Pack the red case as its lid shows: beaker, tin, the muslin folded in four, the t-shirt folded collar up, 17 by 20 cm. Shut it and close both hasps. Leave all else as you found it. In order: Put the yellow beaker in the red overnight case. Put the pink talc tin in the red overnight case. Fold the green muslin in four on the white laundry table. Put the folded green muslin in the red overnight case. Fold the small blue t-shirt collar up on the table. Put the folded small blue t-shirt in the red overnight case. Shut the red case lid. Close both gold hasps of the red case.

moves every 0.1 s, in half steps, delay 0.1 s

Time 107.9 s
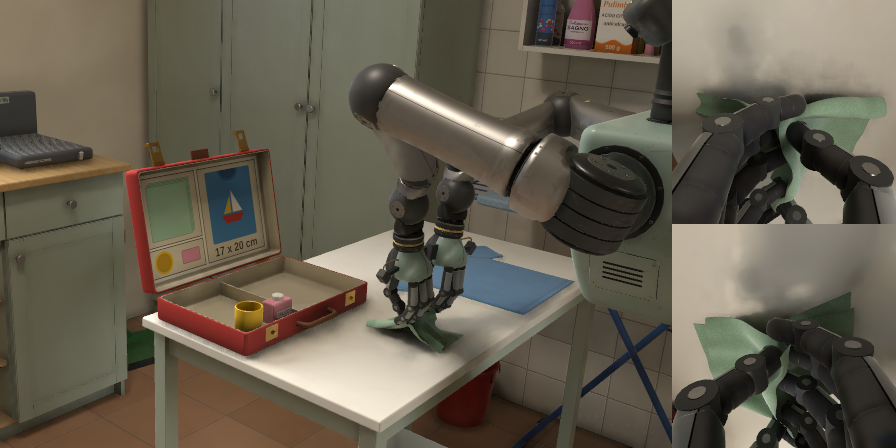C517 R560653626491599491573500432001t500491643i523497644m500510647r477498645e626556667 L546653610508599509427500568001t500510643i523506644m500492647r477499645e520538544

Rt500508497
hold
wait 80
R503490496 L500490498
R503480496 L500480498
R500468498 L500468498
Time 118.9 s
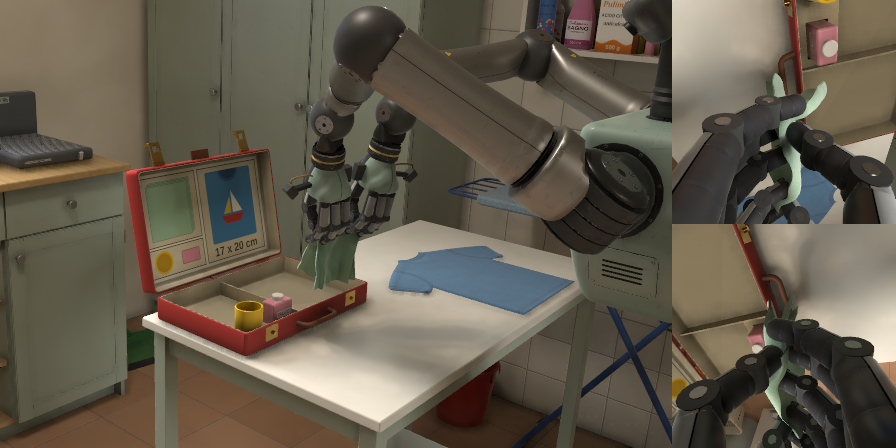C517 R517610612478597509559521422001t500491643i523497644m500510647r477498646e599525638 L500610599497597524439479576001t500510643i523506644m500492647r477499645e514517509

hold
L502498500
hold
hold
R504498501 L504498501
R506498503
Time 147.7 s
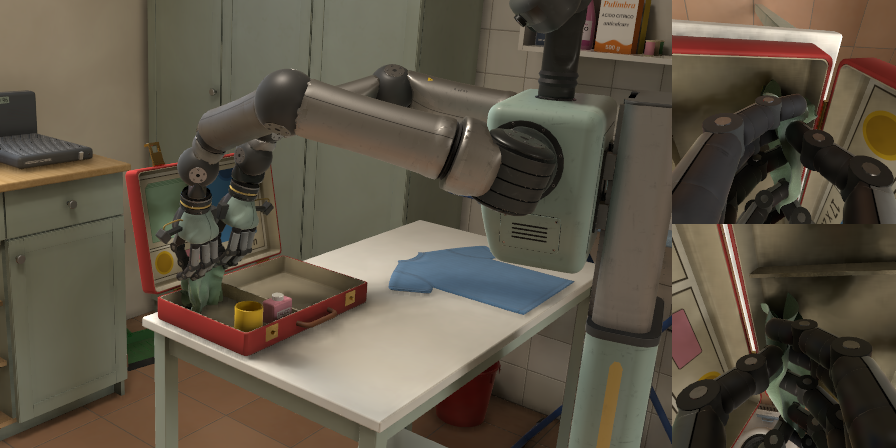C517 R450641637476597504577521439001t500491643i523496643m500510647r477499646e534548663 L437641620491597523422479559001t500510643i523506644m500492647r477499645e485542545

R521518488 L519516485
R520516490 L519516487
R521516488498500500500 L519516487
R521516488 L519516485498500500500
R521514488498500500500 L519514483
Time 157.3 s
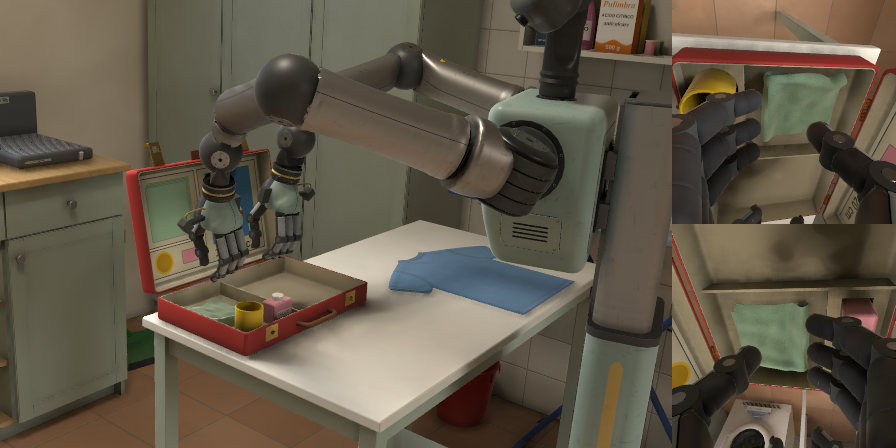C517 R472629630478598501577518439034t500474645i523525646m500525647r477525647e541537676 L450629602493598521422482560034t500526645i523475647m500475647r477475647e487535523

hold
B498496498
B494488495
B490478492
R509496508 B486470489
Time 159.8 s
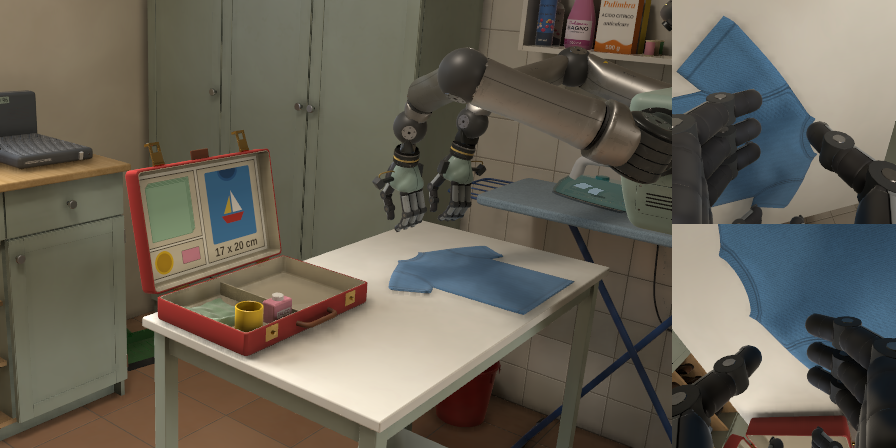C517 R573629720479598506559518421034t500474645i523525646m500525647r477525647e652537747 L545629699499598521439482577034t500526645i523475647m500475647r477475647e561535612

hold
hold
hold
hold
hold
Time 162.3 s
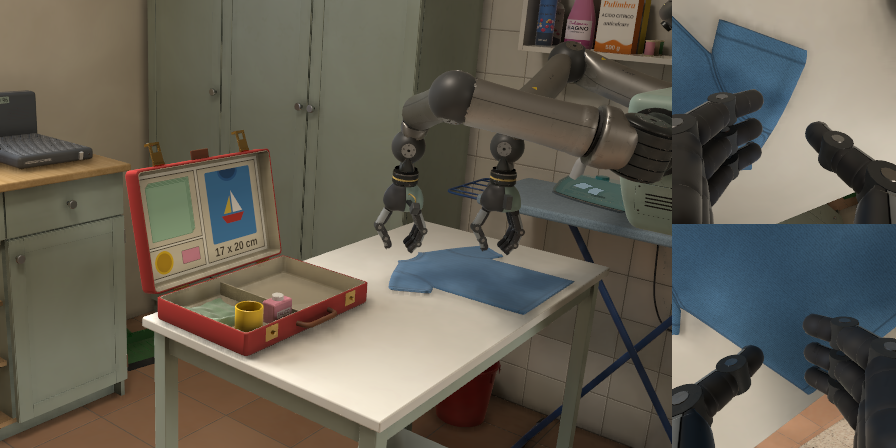C517 R603639684500600501598500521030t500475645i523523646m500523647r477523646e645534735 L546641690499600508402501478032t500526645i523476647m500476647r477476647e559546614

R523516453498464500500 L504512491496464497500
R523518453498464500500 L504512491494464497500
R521518451500462500500 L504512491494464499500
R519518451500462500500 L504512491496464499500
R519518451500464500500 L504512491496464499500e500506508
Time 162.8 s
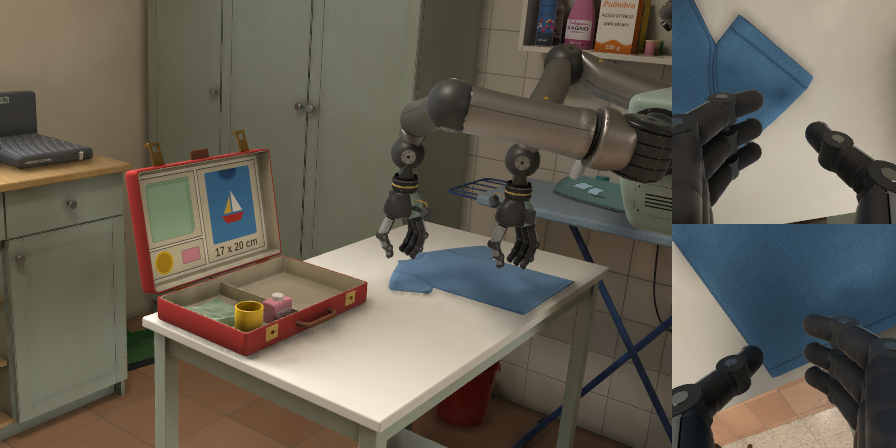C517 R609644671500600500584500554030t500475645i523523646m500523647r477523646e640536727 L546645687500600504416502446032t500526645i523476647m500476647r477476647e558550615

R517518450500464500500 L504512491496464499500e504490513
R516516456500468500500 L505510495496468499500
R512512466500474500500 L503506494496474499500
R509510475500480500500 L503506494498480500500
R505506483500486500500 L503504496498486500500
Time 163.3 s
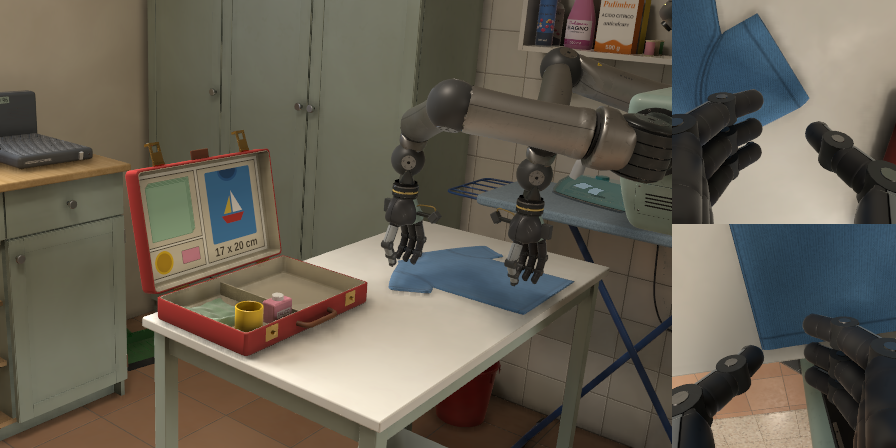C517 R613648659500600500565500576030t500475645i523523646m500523647r477523646e636537718 L547648685500600500435501424032t500526645i523476647m500476647r477476647e558550616

R504502489
R503498496500498502500
hold
hold
R502502500 L502502498
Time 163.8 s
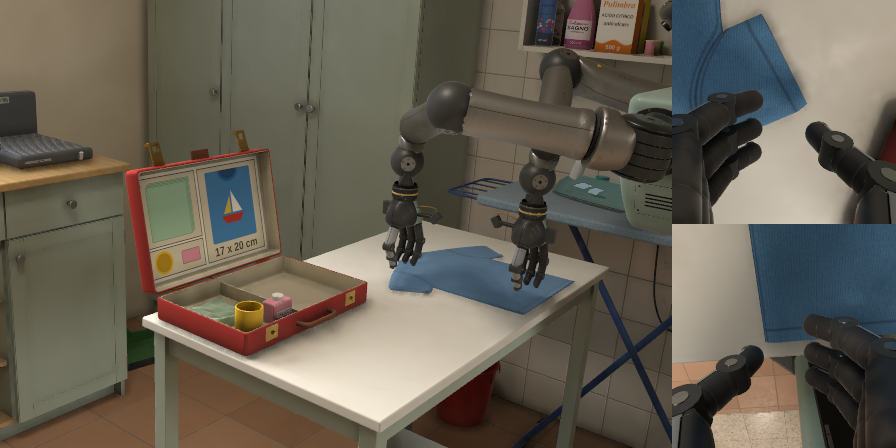C517 R613649657500600500562500579030t500475645i523523646m500523647r477523646e636537717 L547649684501600500438500421032t500526645i523476647m500476647r477476647e559550617

R504508499 L504506499
R504512499500500498500 L504510501
R504514499 L504514503502500500500
R504520499502500498500 L506518503
R506524499 L506522501
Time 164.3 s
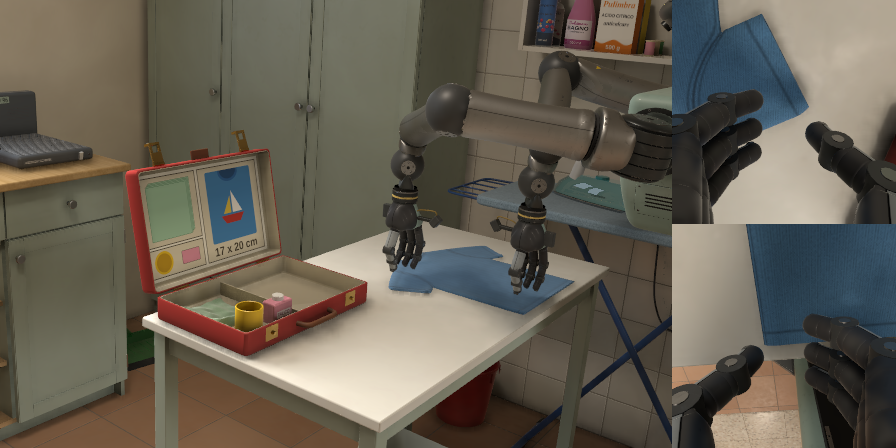C517 R613652657501600501562499579030t500475645i523523646m500523647r477523646e635540715 L547652685501600501438501421032t500526645i523476647m500476647r477476647e558552617

R504524499502500498500 L506524501
R502524498 L506524503
R504526499e493534497 L504524503502500500500
R504524499502500500500e493538503 L504524501
R502520500e495532503 L502520498
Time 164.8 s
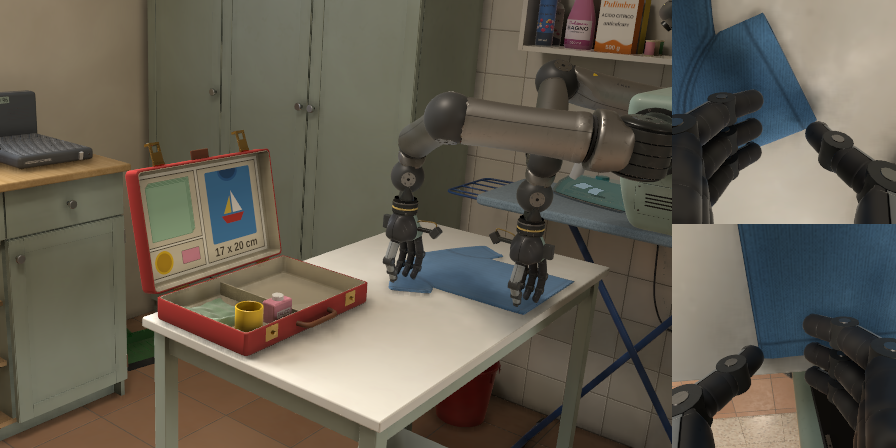C517 R614659657502600502562497579030t500475645i523523646m500523647r477523646e633547714 L548659685501600501438501421032t500526645i523476647m500476647r477476647e558556618

R502518500e497528506 L502516500
R504512501e497530504 L502512500
R504508501e499524506 L504508501500500498500
Re500514502
R504504501500500498500 L502502498500500500500
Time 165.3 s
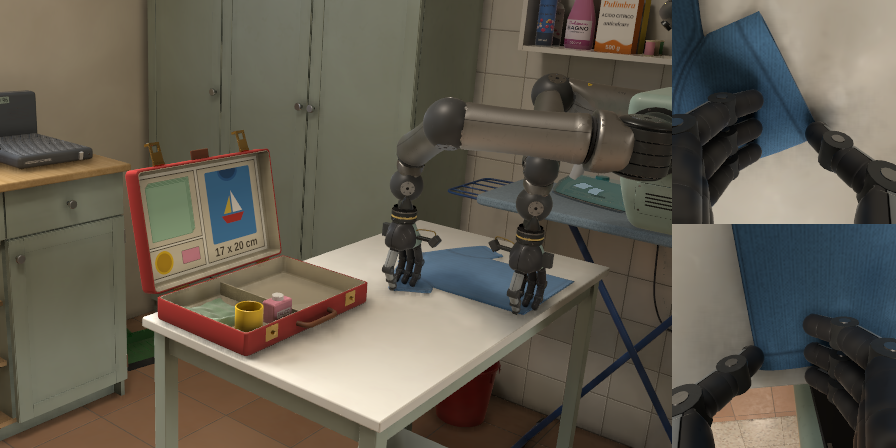C517 R614663657502600503562497579029t500476645i523523646m500523646r477523646e633553715 L548663685501600502438502421032t500526645i523476647m500476647r477476647e558558618

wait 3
Rt500499501i500501501
hold
hold
Rm500501500 Lt500501501i500499500
hold
Rt500502500i500497500m500498500r500498500 Lt500498500i500503500m500503500r500503500
Rt500505500i500495500m500496500r500495500 L504504501t500495500i500505500m500505500r500505500
Ri500494500
Ri500495500m500496500r500495500 Lt500495500i500505500m500505500r500505500
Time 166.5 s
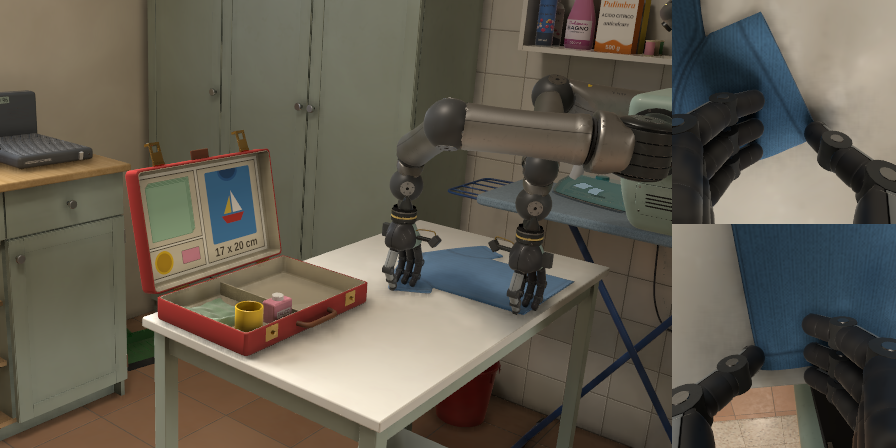C517 R614663657502600503562496579026t500477645i523520647m500521646r477520647e633553715 L548663685501600502438502421027t500523645i523479647m500479647r477479647e558558618

R504504503t500505500i500495500m500496500r500495500 L502504498t500495500i500505500m500505500r500505500
Ri500495500m500496500r500495500 Lt500496500i500505500m500505500r500505500
Rt500504500i500495500m500496500r500495500 Lt500496500i500505500m500505500r500505500
Rt500504500i500495500m500496500r500495500 Lt500496500i500505500m500505500r500505500
Rt500504500i500495500m500496500r500495500 Lt500496500i500505500m500505500r500505500
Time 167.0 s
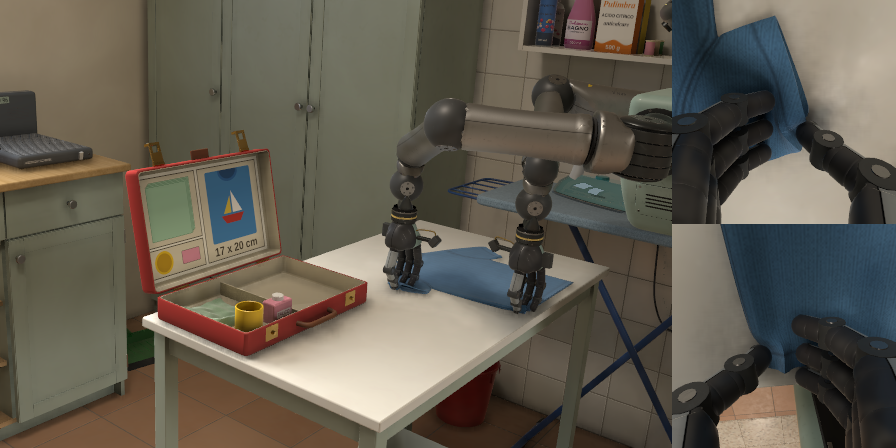C517 R614663657502600503562496579016t500482645i523513647m500516646r477514647e633553715 L548663685501600502438502421014t500517644i523485646m500485646r477485646e558558618

Rt500504500i500495500m500496500r500495500 Lt500496500i500505500m500505500r500505500
Rt500504500i500495500m500496500r500495500 Lt500496500i500504500m500505500r500505500
Rt500504500i500495500m500496500r500495500 Li500504500m500504500r500505500
Rt500504500i500495500m500496501r500495500 Lt500496500i500504500m500504500r500505500
Rt500504500i500496500m500496501r500495500 Li500504500m500504500r500505500
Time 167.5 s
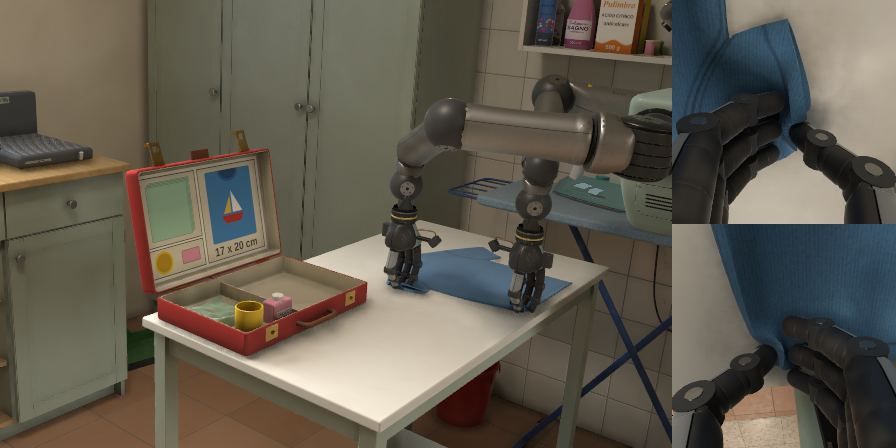C517 R614663657502600503562496579006t500487645i523507646m500510646r477507647e633553715 L548663685501600502438502421003t500512644i523492646m500492646r477492646e558558618

Rt500504500i500496500m500496500r500495500 Lt500496500i500504500m500504500r500505500
Rt500505500i500495500m500495500r500495500 Li500504500m500505500r500505500
Rt500505500m500495500 Lt500498500i500504500m500505500r500505500
Rt500506500m500499500 L502504498t500501500i500504500m500501499
Rt500506498i500498499m500496499r500497499 Lt500495498i500501499m500504498r500502499
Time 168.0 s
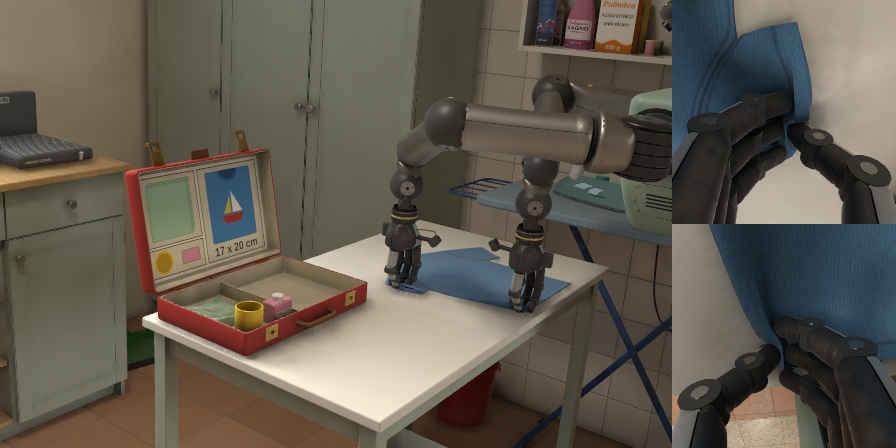C517 R614662657503600503562496579001t500489646i523502647m500508648r477501647e633553715 L548663685501600502438502421001t500512645i523497646m500493647r477498647e558558618

Rt500511495i500495498m500493497r500495498 Lt500489496i500503498m500507497r500504498
Rt500515493i500493497m500489496r500493497 Lt500485494i500505497m500509497r500505497
Rt500515493
Rr500497498
hold
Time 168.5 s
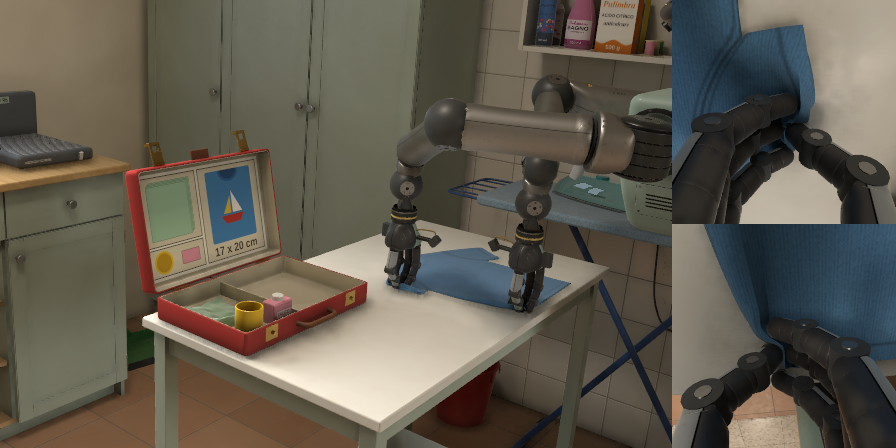C517 R614662657503600503562496579001t500490646i523497645m500509647r477494644e633553715 L548663685501600502438502421000t500510645i523501644m500492647r477503644e558558618

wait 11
R504504501
L504502499
R504502501
L502500500
R504500501
L504500501
hold
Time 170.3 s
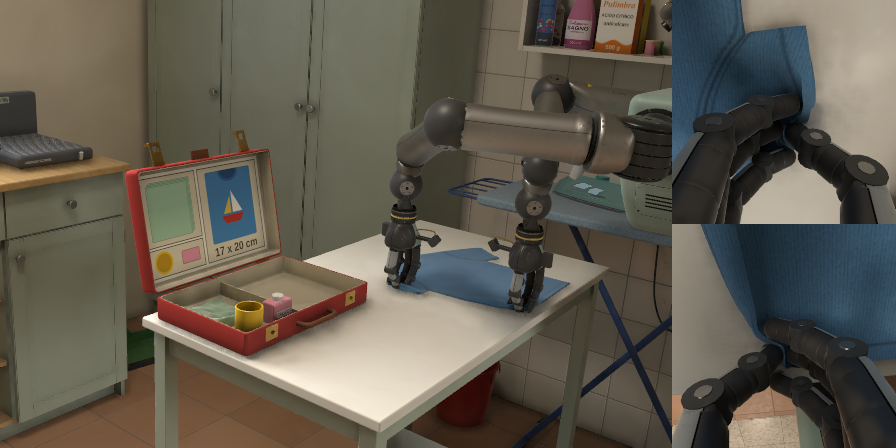C517 R614662657503600503562496579001t500491646i523496645m500509648r477493643e633552715 L548663685501600502438502421000t500510645i523501644m500492647r477504644e558558618

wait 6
R504498501 L504494501
R504496501 L506486501
R502494500500500502500 L507478503500500502500
R502492500 L509472506498500502500m500512495r500501500e504482513
R504488501498500502500 L512466510498500502500e507476520
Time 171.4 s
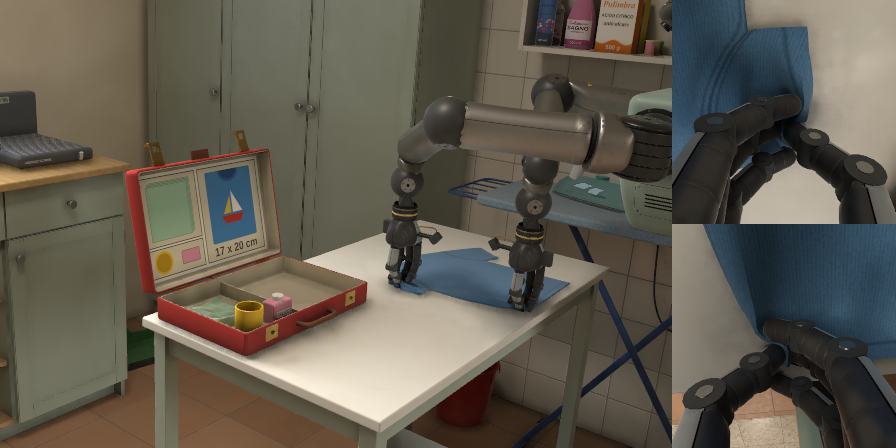C517 R614662657502600503562496579000t500492645i523495644m500510648r477493643e633552715 L548660686501600501438502421000t500508645i523502644m500491648r477504644e558556618

R504486501497500504500 L514464515497500504500e507478520
R506484503497500504500 L517464517495500503500i500501500
R506484503496500501500 L518464522
R505486505496500501500 L522468522498500502500
R507486505497500504500 L522470524497500504500e513476531
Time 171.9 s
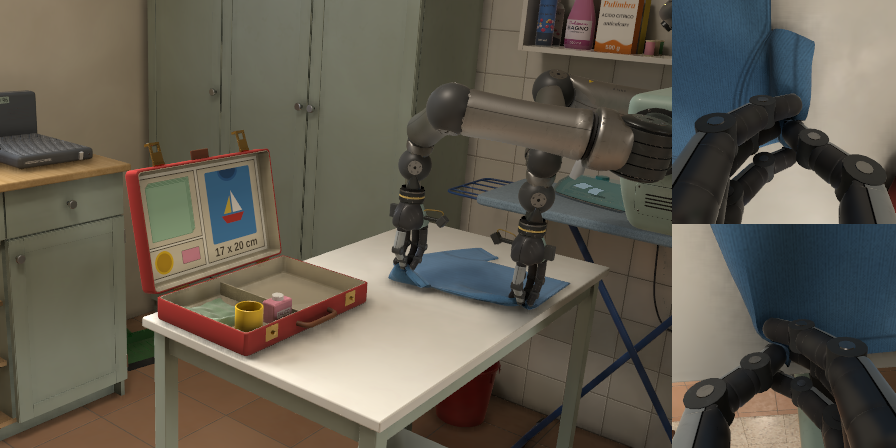C517 R614658657501600500562500579000t500493645i523495644m500510649r477493643e634549719 L552651690499600499438498421000t500508644i523503644m500490648r477505644e560550624

R507488505497500504500 L525474527e517470540
R509490508 L525478527498500502500e517478540
R509490508498500502500 L524482525498500502500
R507492505 L518488522
R505496505 L515492517
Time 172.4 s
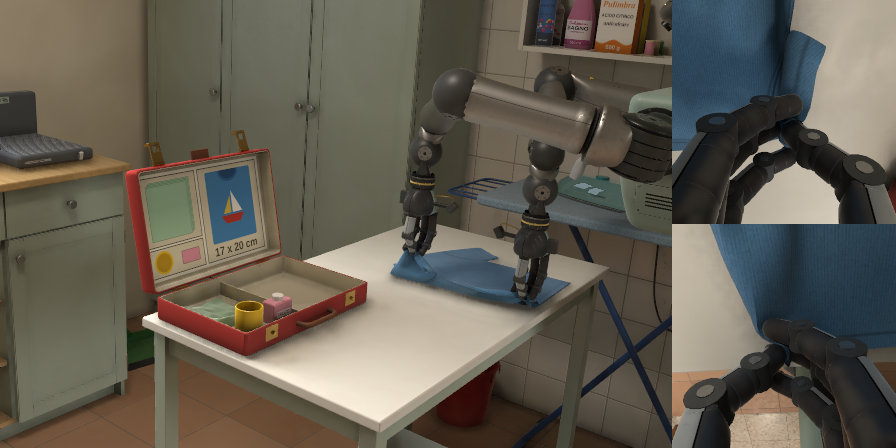C517 R616655659498600498562503579000t500493645i523495644m500510649r477493643e636548723 L558645697497600496438495421000t500507644i523503644m500490648r477505644e563545632

R505498505 L512494510
L509496506
hold
hold
hold
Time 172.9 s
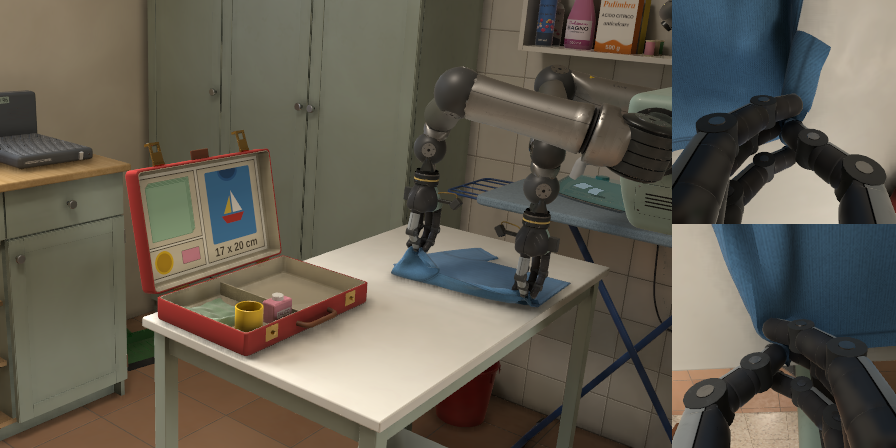C517 R616655660498600498562503579000t500493645i523495644m500510649r477493643e636548724 L559644699497600496438495421000t500507644i523503644m500490648r477505644e564545633

hold
hold
hold
hold
hold
L502498500
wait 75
R504496501498500502500 L507498505498500502500
R506496503497500504500 L512498510
R507496505495500503500 L517498519498500502500e516490532
R507496505495500505500 L520498524497500504500e525480541
